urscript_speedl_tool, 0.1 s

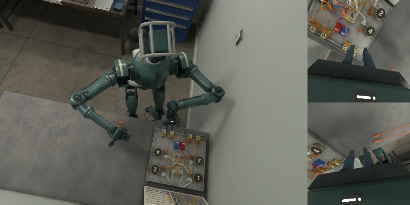R -42 1244 317, 13 97 22, -86 0 50, 27. L 251 1191 349, 6 92 -38, -99 0 -16, 27. Base. Camera 2203, 11 91 41, 99 -12 0

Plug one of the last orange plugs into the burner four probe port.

speedl(in_tool([-0.007, 0.058, 0.029, 0.20, -0.27, 0.48]), a=5) # right
rq_move(193) # right
speedl(in_tool([0.000, 0.000, 0.000, 0.00, 0.00, 0.00]), a=5) # left
rq_move(192) # left
set_base([0.000, 0.000, 0.00])
